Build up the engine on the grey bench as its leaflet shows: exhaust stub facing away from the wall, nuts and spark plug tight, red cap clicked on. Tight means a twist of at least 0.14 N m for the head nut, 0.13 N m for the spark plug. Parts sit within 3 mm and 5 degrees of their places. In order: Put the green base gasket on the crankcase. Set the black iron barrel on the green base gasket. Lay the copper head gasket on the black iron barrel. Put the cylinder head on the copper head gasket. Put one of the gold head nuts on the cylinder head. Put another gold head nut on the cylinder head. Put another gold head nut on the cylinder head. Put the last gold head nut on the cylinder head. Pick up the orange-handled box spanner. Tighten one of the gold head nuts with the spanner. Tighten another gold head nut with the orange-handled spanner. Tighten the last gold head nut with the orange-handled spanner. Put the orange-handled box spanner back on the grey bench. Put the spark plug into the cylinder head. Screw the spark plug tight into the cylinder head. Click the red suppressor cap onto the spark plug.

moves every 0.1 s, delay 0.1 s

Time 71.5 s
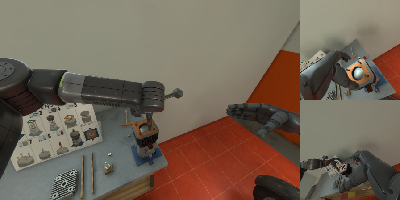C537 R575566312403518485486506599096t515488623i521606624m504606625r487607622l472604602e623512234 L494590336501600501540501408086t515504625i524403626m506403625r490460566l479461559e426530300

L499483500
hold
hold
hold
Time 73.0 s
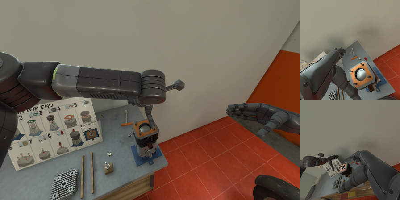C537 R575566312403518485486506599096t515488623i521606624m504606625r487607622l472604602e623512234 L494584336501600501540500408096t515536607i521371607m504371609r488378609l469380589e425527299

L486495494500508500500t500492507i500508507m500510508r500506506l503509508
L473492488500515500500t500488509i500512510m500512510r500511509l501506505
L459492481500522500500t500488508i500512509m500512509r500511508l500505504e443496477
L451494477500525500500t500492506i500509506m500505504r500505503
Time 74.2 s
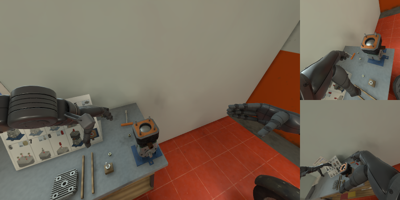C537 R575566312403518486486506599096t515488623i521606624m504606625r487607622l472604602e623512234 L448587315500600501462501408096t515515620i521391622m504389622r488387618l472392599e367543251

L451523478499521501500
L453527480500521501500
L454531481500521501500
L456534481500521500500l500501500
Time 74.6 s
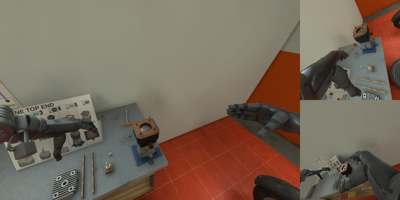C537 R575565312403518486486506599096t515488623i521606624m504606625r487607622l472604602e623512234 L432595307500600500440500420096t515518620i521388620m504387622r488387618l471389598e362550233

L460538482500520500500
L463542484500519500500
L467545486500517501500
L470547488500516501500
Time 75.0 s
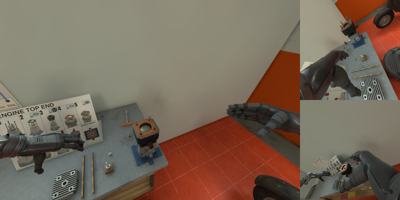C537 R575565312403518486486506599096t515488623i521606624m504606625r487607622l472604602e623512234 L416609300501600500421501439096t515518620i521388620m504387622r488387618l472390598e362555218

L474551490500514501500
L478551492500513501500
L484546494500510501500l501500501
L489538496500508500500
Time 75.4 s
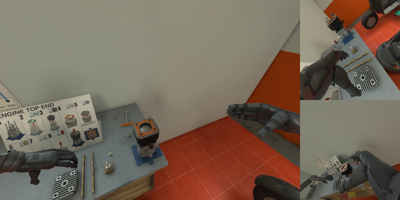C537 R575565312403518486486506599096t515488623i521606624m504606625r487607622l472604602e623512234 L405629295500600500411500455096t515518620i521388620m504387622r488387618l471390598e362556217

L495523498
L498509500
hold
hold
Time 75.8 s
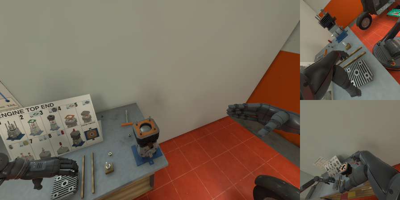C537 R575565312403518486486506599096t515488623i521606624m504606625r487607622l472604602e623512234 L402639294500600500408500461096t515518620i521388620m504387622r488387618l472390598e362558221

hold
hold
L500500502
L501500503
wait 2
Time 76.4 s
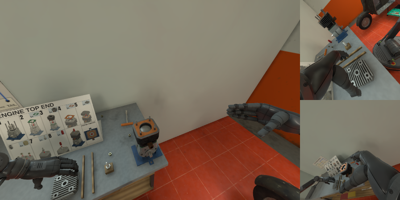C537 R575565312403518486486506599096t515488623i521606624m504606625r487607622l472604602e623512234 L403639294500600500408500461096t515518620i521388620m504387622r488387618l472390598e362558221

hold
L499510499t500498502i500503502m500503502r500504502l500505503
L499521498t500496503i500505503m500505503r500505503
L499526498t500495503i500505503
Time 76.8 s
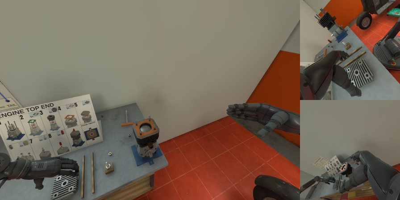C537 R575565312403518486486506599096t515488623i521606624m504606625r487607622l472604602e623512234 L403641294500600500408500461096t515518620i521389621m504389623r488389619l472393600e361558222

L499524500t500488503i500507502m500504501e499502512
L499519501t500498501i500502501m500501500r500501500
L499514502500500501500l500500501
L500512500
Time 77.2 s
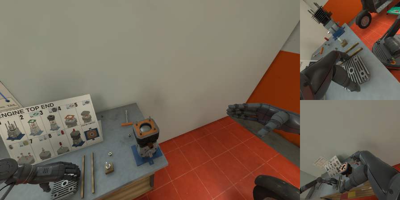C537 R575565312403518486486506599096t515488623i521606624m504606625r487607622l472604602e623512234 L402650293500600500408500461096t515510623i521394624m504393625r488392621l472395601e362559226

L500511501
Ll500499500
L499503500
hold
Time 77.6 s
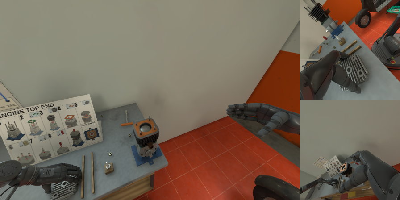C537 R575566312403518486486506599096t515488623i521606624m504606625r487607622l472604602e623512234 L402654294500600500408500461096t515513623i521392623m504393625r488392621l472394601e362560228

hold
L500501501t500497501i501502501m500502501r500503501l500502501
Lt500492502m500508501r500508501l500506503
Lt500489502m500511501r500511500l500510505
Lt500501499m500506500r500512500l499505503
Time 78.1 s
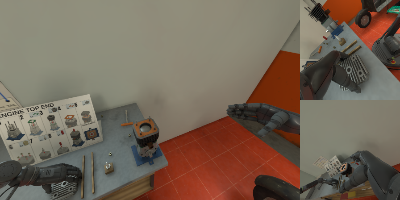C537 R575566312403518486486506599096t515488623i521606624m504606625r487607622l472604602e623512234 L402654294500600500408500461096t515510623i521392623m504396625r488397622l473402606e362560228

Lt500486503i500510503m500503500r500502501l499496498
Lt499466504i499519505m500506501r500501501
Lt500450502i499525505m500509501r500502501
Lm500511501r500506501
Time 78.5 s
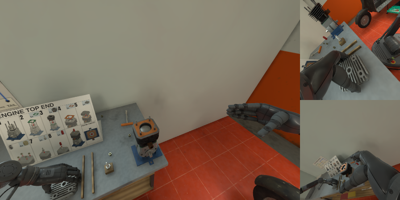C537 R575566312403518486486506599096t515488623i521606624m504606625r487607622l472604602e623512234 L402654293500600500408500461096t516510624i521395624m504398625r487398622l473403606e362560228

Lt501449500i499528504m501515500l499500500
Lm501516500
hold
Li499525504r501506501
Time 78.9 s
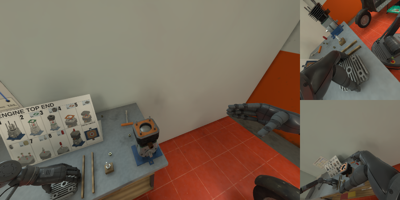C537 R575566313403518486486506599096t515488623i521606624m504606625r487607622l472604602e623512235 L402654294499600500408499461096t515510624i521397625m504398625r487398622l472404607e362560228

L500501501
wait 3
L500499501
L500494501t500449500l500498499
L501487501
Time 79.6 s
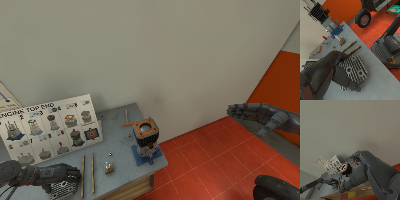C537 R575566312403518486486506599096t515488623i521606624m504606625r487607622l472604602e623512234 L402653293499600500408499462096t516509624i521396625m504398625r488398622l472405607e362560228

L501479502
L500475501
L500471501
L500475501
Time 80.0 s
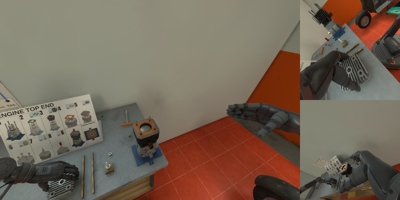C537 R575565312403518485486506599096t515488623i521606624m504606625r487607622l472604602e624512234 L402646293499600500408499462096t516509624i521396625m504398625r488398622l473405607e362559224

L500485501
hold
hold
hold
L503484502500502500500
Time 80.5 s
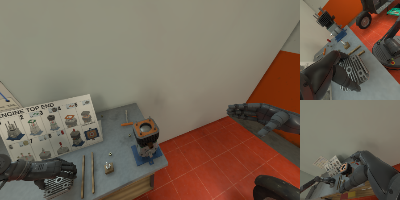C537 R575565312403518486486506599096t515488623i521606624m504606625r487607622l472604602e624512234 L402641293499600500408500462096t516509624i521396625m504398625r488398622l473405607e362558222

L506468503500504500500t499450500i500525504r501507501
L510451505500506500500
L513445506500508500500
L517441508500510500500
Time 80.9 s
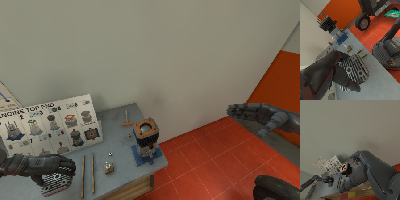C537 R575565312403518485486506599096t515488623i521606624m504606625r487607622l472604602e624512234 L405629295500600500406500467096t515509624i521396625m504398625r488398622l472405607e362556220

L519442510500511500500
L522445512500512500500
Re500500499 L526446513500513500500e501487530
L530448514499514500500
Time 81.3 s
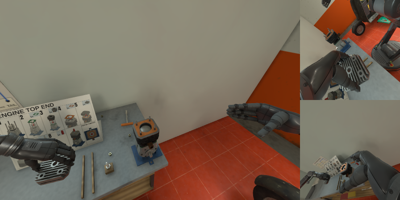C537 R575565312403518485486506599096t515488623i521606624m504606625r487607622l472604602e624512234 L411609298499600501402500480096t515509624i521396625m504398625r488398622l472404607e361555224

L532451516499515500500
L536454518499517500500
L539457519500519500500
L542461520500520500500
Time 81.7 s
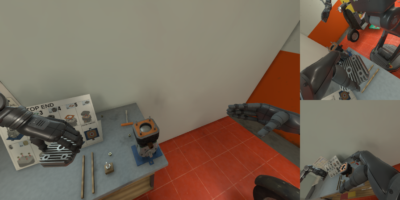C537 R575565312403518485486506599096t515488623i521606624m504606625r487607622l472604602e624512234 L426588304499600500400499503096t515509624i521396625m504398625r488398622l472404607e365546245

L544466521500520500500e524478556
L545472521500520500500e528477553
L545476521500520500500t501450500i499523504
L545481521501521499500
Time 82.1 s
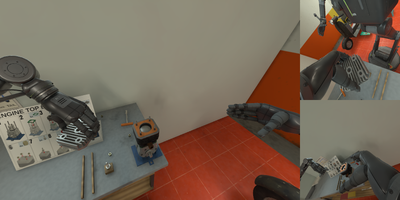C537 R575566312403518485486506599096t515488623i521606624m504606625r487607622l472604602e623512234 L440577311499600500404499527096t515509624i521396625m504398625r488398622l472404607e372540261

L545486521501521499500
L545492521500520500500e544493546
L544496520500520500500e548493543
L543500520500520500500e550497539
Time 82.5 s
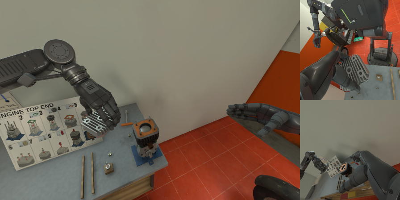C537 R575566312403518485486506599096t515488623i521606624m504606625r487607622l472604602e623512234 L458572319499600501415499553096t515509624i521396625m504398625r488398622l472404607e387536281

L543504519501521499500e552499535
L542509519501520500500
L541514518501520500500
L539520518501520500500
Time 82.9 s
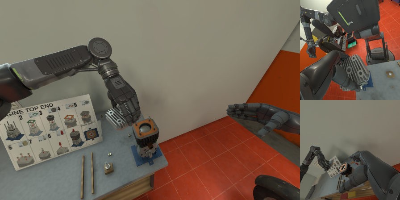C537 R575566312403518485486506599096t515488623i521606624m504606625r487607622l472604602e623512233 L477575328500600501436499577096t515509624i521396625m504398625r488398622l472404607e413536298

L535525516501520499500e555514520
L529530513501518500500r500508502e549514514
L521529509501514500500e538513509
L511518504501508500500
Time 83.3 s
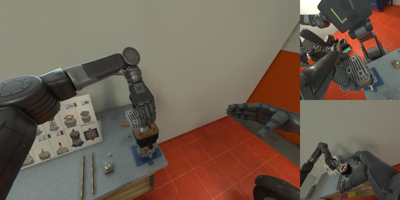C537 R575566312403518485486506599096t515488623i521606624m504606625r487607622l472604602e623512233 L490584334500600501455499589096t515509624i521396625m504398625r488398622l472404607e428541303

L503506501
hold
L498497498500500500500
hold
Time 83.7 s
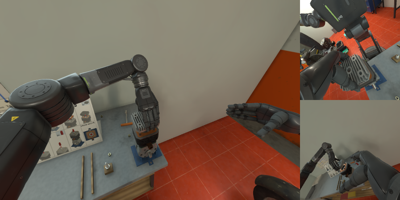C537 R575566312403518485486506599096t515488623i521606624m504606625r487607622l472604602e623512233 L493589335500600501462499592096t515509624i521396625m504398625r488398622l472404607e434543304

hold
L499501499500500499500
L497505499
L497504499501499499500
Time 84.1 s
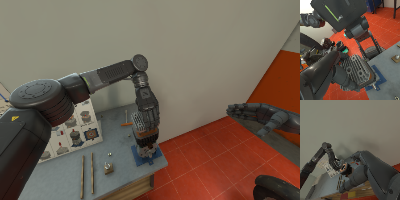C537 R575566312403518485486506599096t515488623i521606624m504606625r487607622l472604602e623512233 L493589335500600501462499592096t515509624i521396625m504398625r488398622l472404607e434543304

hold
L499498499
hold
hold
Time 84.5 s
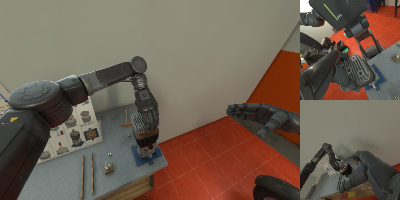C537 R575566312403518485486506599096t515488623i521606624m504606625r487607622l472604602e623512233 L492591335501600502461499592096t515509624i521396625m504398625r488398622l472404607e432544304

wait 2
L498497497
L498497496
Lt502450500i499522504m500517500r500507501
hold
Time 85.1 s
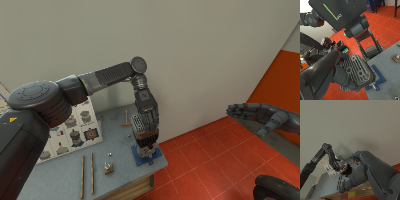C537 R575566312403518485486506599096t515488623i521606624m504606625r487607622l472604602e623512233 L492591335501600502461499592096t515509624i521396625m504398625r488398622l472404607e432544304

hold
L499499500500501499500
L499500501
L499502501t499450500r501507501
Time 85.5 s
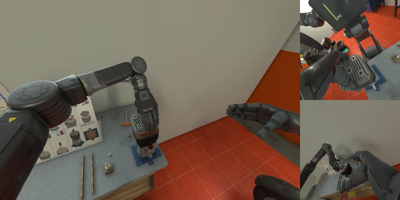C537 R575566312403518485486506599096t515488623i521606624m504606625r487607622l472604602e623512233 L492591335501600502461499592096t516509624i520396625m504398625r487398622l472404607e432544304

L499504500
L499505499
L499504499
L499502499
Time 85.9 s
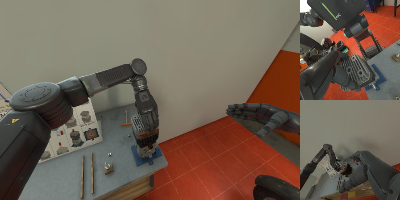C537 R575566312403518485486506599096t515488623i521606624m504606625r487607622l472604602e623512233 L492593335502600502462499592096t516509624i520396625m504398625r488398622l472404607e432546305

hold
L499498498
hold
hold
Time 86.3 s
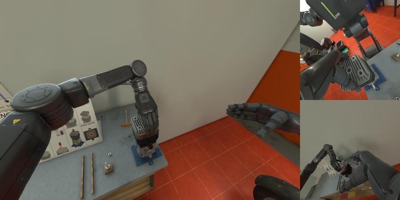C537 R575566312403518485486506599096t515488623i521606624m504606625r487607622l472604602e623512233 L492594335502600502462499592096t516509624i520396625m504398625r488398622l472404607e432547305

L499501499t498451500
L499506499
L499509499
L499509499
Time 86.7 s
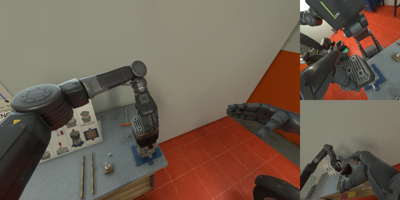C537 R575566312403518485486506599096t515488623i521606624m504606625r487607622l472604602e623512233 L492596335502600502462499592096t515509624i520396625m504398625r488398622l472404607e432547305

L499508499
L499508499
hold
hold
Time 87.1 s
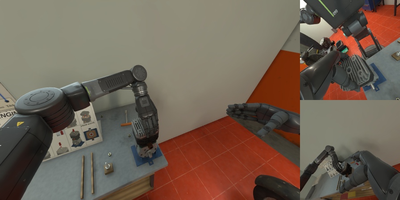C537 R575566312403518485486506599096t515488623i521606624m504606625r487607622l472604602e623512233 L492600335502600502462499592096t515509624i520396625m504398625r488398622l472404607e432550305

L499499499
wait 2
L499500499t499475504i500510503m501509501r500504501l500499500
Lt501500500i500501500m500501500r500500501l500499500
Lt500501500i500500501m500499500r500499500
Lt500501500i500501500m500498500r500498500l500499499
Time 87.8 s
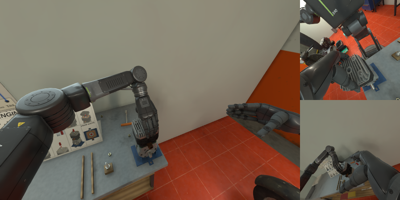C537 R575566312403518485486506599096t515488623i521606624m504606625r487607622l472604602e623512234 L492600335502600502462499592096t515511623i521393624m504398626r487397622l472404606e432550305

Li500499500m500497500r500497500l500497499
Lt499500500i500498499m500497500r500497499l500496498
Lt500508496i500493496m500492496r500492496l499489494
Lt500510494i500491494m500491495r500491495l499485491
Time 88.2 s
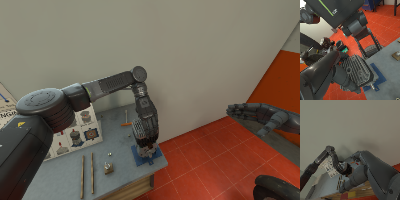C537 R575566312403518485486506599096t515488623i521606624m504606625r487607622l472604602e623512233 L492600335502600502462499592096t515513623i521392623m504395625r487394622l473404606e432550305

Lt500507495i500493496l499487492
Lt500501499i500498499
Ll500497498
hold
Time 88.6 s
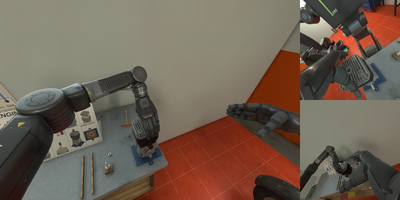C537 R575566312403518485486506599096t515488623i521606624m504606625r487607622l472604602e623512234 L492600335502600502462499592096t515522618i521385619m504386621r487386617l472389598e432550305

Lt500500499
hold
hold
hold
L499490499e501491499
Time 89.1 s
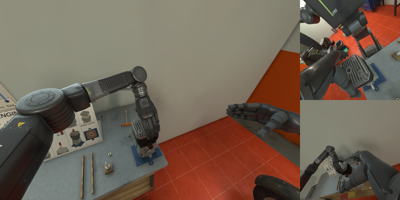C537 R575566312403518485486506599096t515488623i521606624m504606625r487607622l472604602e623512233 L492600335502600502462499592096t515520618i521386619m504386621r487385617l472388597e432550305

L499480499
L499470499
L499467499
L499468499
